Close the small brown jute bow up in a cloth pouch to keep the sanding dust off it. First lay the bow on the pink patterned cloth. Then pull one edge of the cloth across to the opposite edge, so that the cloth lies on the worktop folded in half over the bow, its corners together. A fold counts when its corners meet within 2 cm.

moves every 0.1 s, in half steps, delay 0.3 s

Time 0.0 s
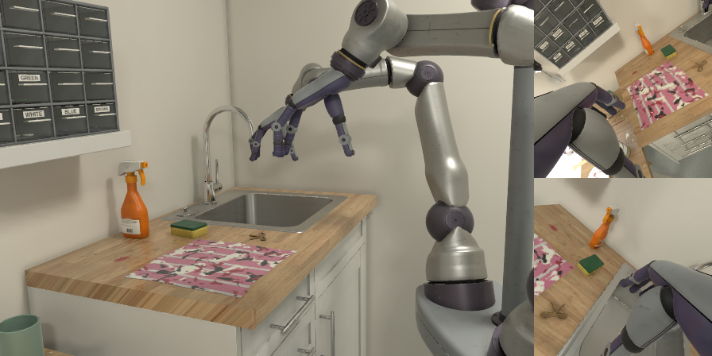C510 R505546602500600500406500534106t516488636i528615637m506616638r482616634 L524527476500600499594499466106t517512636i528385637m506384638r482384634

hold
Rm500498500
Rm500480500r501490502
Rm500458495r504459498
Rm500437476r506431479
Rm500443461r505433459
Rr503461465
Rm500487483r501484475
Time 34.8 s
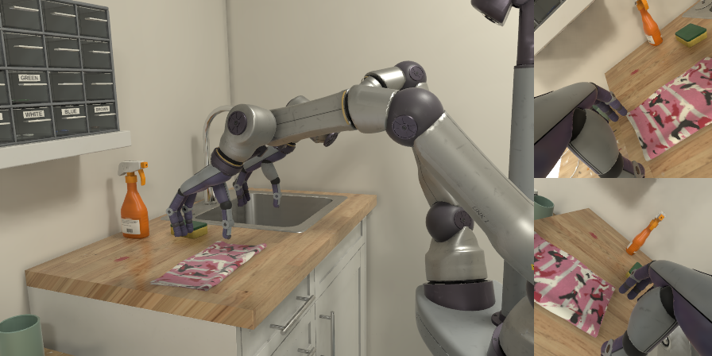C510 R494568556500600500408500540079t516503637i527599638m505599638r484600634 L469569493500600500591500459079t516496637i527401638m505401638r484401634

hold
hold
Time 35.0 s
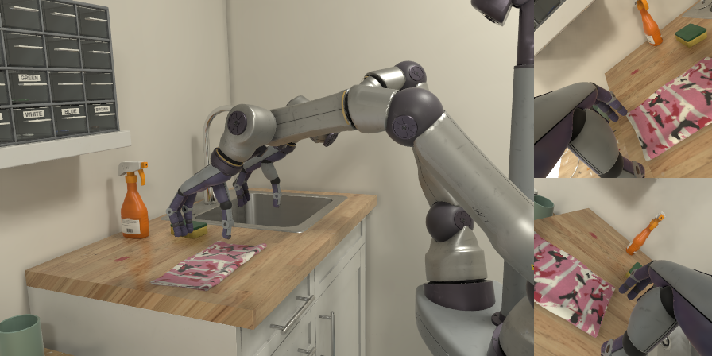C510 R494568556500600500408500540079t516503637i527599638m505599638r484600634 L469569493500600500591500459079t516496637i527401638m505401638r484401634

done
